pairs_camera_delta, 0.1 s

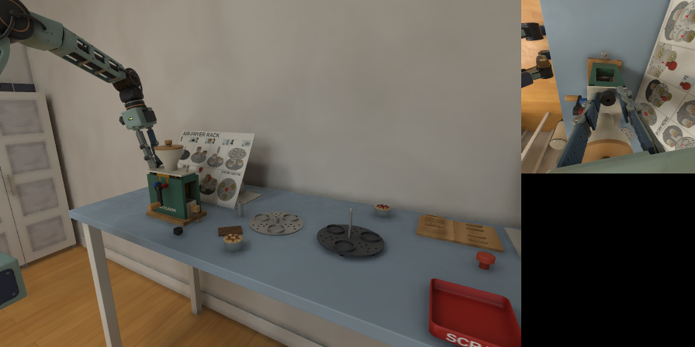R -372 -46 953, 27 94 19, 20 -24 95, 34. Base. Camera 373, -2 -97 -25

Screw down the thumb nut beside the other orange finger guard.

position x=+0 y=+0 z=-3 rotation rx=-0.7 ry=-26.6 rz=-6.8 grip=-6 | base forward=+0 left=+0 turn_left=+0.0
